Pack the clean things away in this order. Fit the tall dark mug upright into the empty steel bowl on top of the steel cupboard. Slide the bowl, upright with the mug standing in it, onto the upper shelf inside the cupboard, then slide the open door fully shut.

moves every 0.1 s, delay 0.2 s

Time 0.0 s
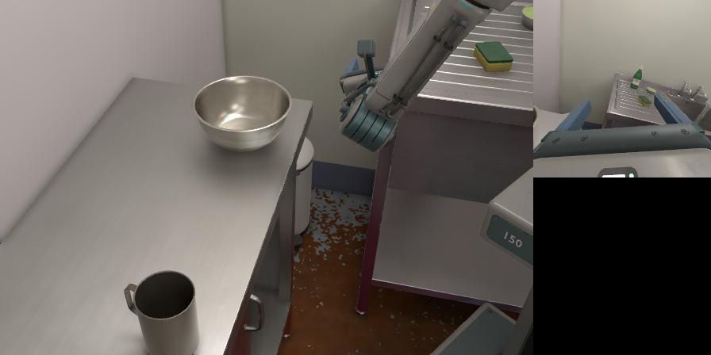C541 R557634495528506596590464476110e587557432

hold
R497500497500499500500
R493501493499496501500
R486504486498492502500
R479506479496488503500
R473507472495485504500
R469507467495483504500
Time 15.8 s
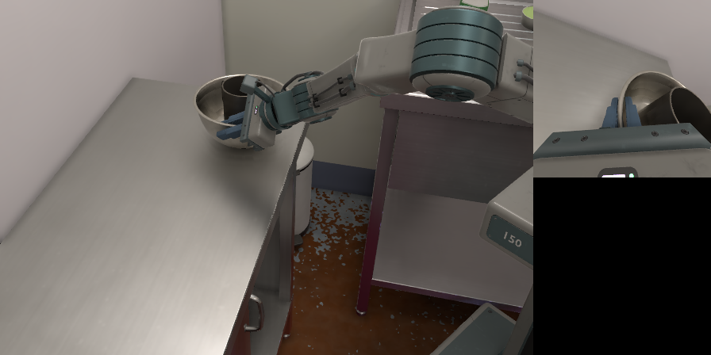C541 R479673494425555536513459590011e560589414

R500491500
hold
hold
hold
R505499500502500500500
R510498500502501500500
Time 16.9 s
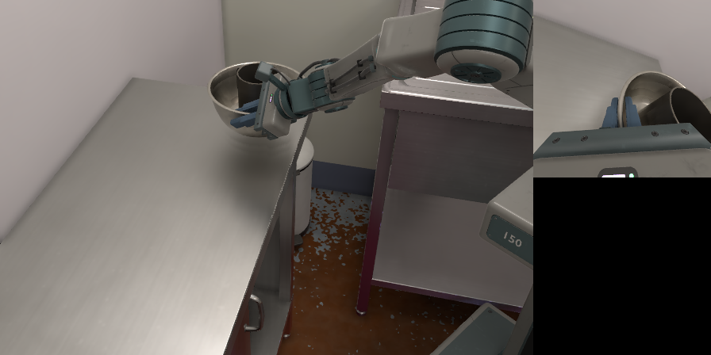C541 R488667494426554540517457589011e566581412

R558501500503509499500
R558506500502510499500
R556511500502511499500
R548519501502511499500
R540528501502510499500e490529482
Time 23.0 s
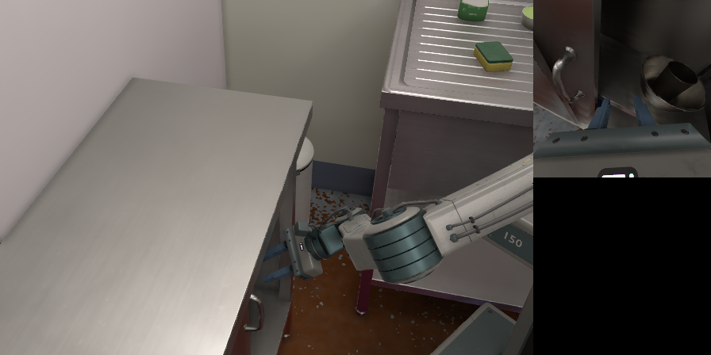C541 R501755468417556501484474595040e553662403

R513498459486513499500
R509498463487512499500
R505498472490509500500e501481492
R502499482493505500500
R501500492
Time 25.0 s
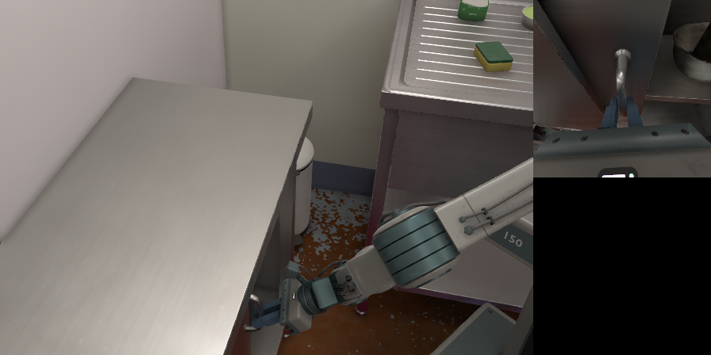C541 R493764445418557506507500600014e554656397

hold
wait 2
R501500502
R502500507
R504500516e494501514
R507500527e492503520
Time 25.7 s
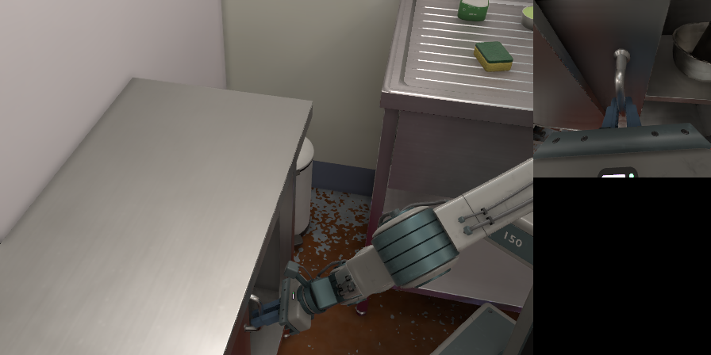C541 R493764445418557506507500600011e554656397

R512500543499502500500
R514500555
R516500560500504499500
R516500560500504499500
R515500558e492509538
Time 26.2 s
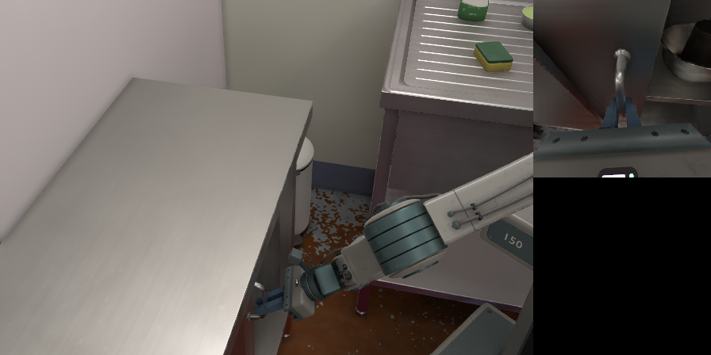C541 R496764456418557505506500600011e552658405

R515500557500504500500
R515500556
R515500557
R515500557500504499500
R515500557e500509540
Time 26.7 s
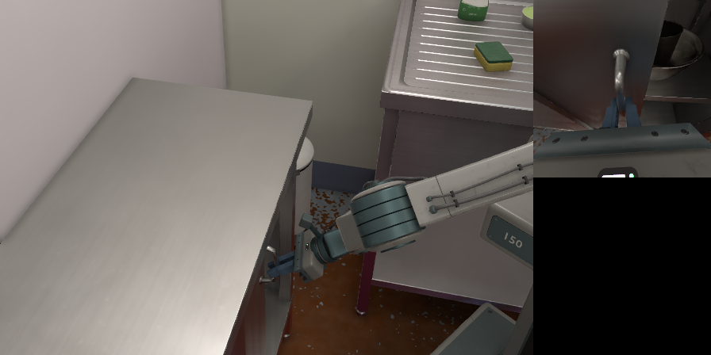C541 R502764482418557507508500600011e549663421

R515500556500504500500e501508542
R515500556
R513500551499504500500
R512500544
R509501535e503497531
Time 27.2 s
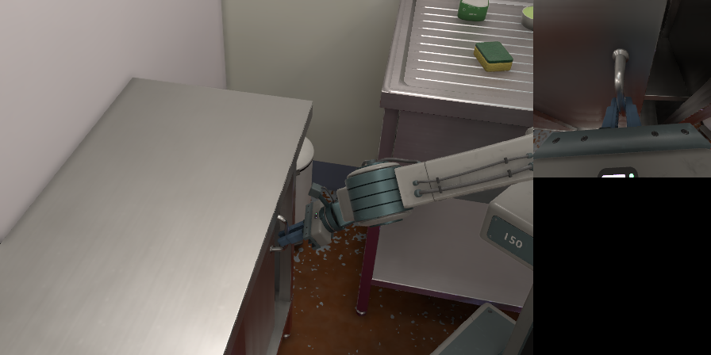C541 R508764506418557508510500599011e549668440

R508501529e502491532
R507501525500503499500e502493526
R506501524
R506501523
R506501523
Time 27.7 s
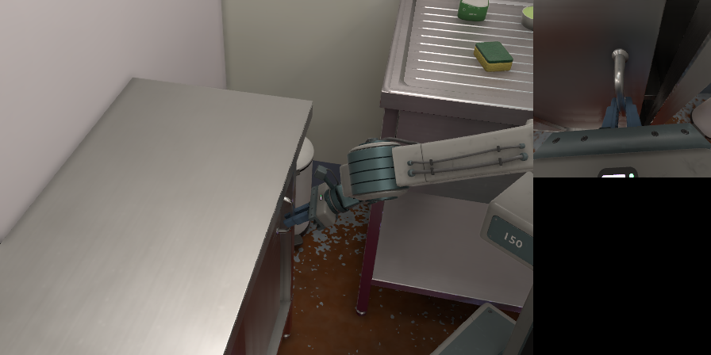C541 R512764521419557510512500599011e551668455

R506501521499503500500
R505501518
hold
R504501515
R504501515
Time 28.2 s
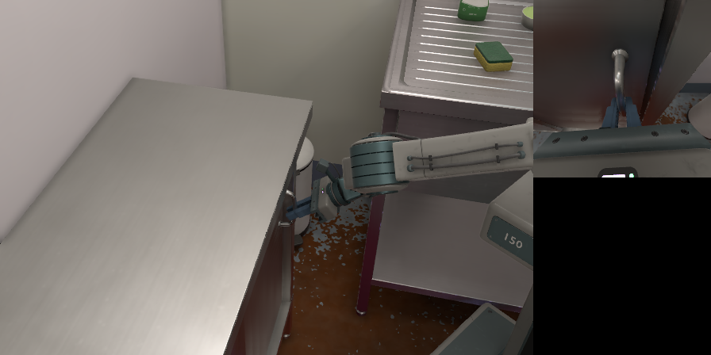C541 R513764526419557510512500599011e552669458

R504501516
R504501515
R502500509
R501500503500503499529
R501500501
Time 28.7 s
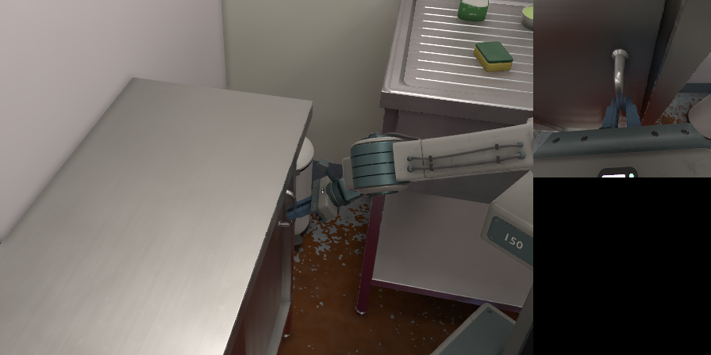C541 R513764526419557510512500599011e552669458

R499500497499501500500
R498500495
R498500496
R501498496
R507494497
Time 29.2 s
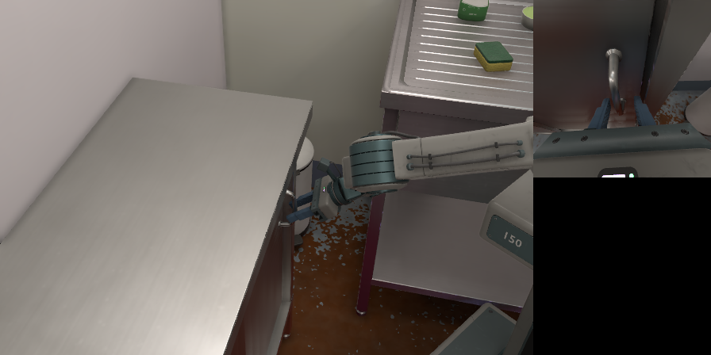C541 R514764527419558512515500599040e551669458

R515489498
R522484499
R526482498
R525482498
R520487499
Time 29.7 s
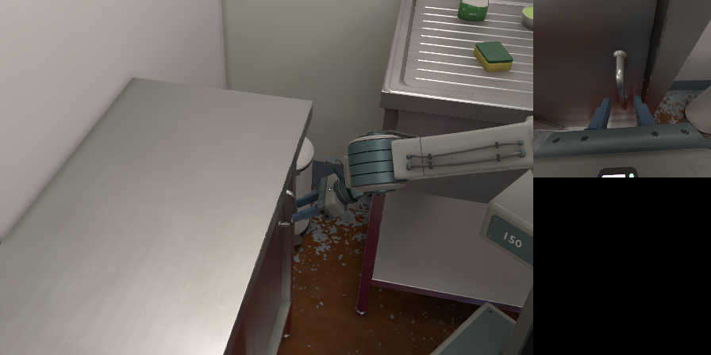C541 R520759525419558512515500599040e550665455

R512492499
R505496499
hold
hold
hold
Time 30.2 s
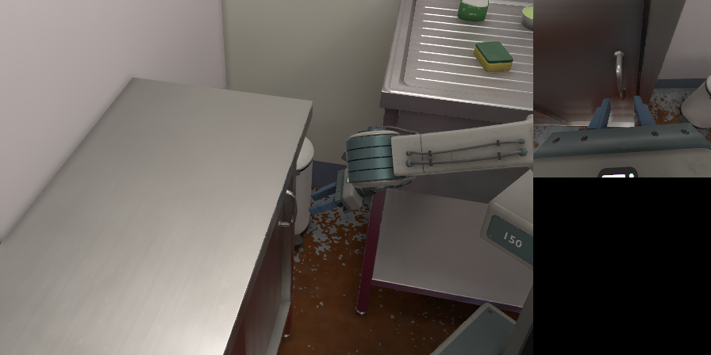C541 R528754524419558512515500599040e549663455

hold
hold
hold
hold
hold
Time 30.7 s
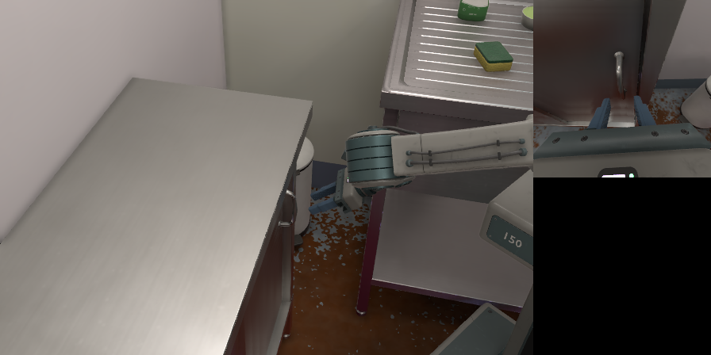C541 R528754524419558512515500599040e549664455

hold
hold
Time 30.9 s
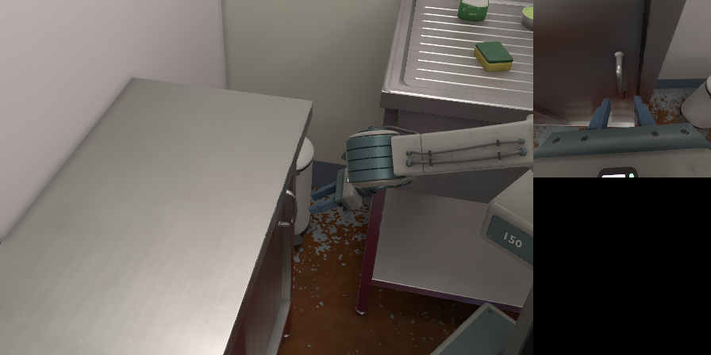C541 R528754524419558512515500599040e549664455

hold
R500500500
done
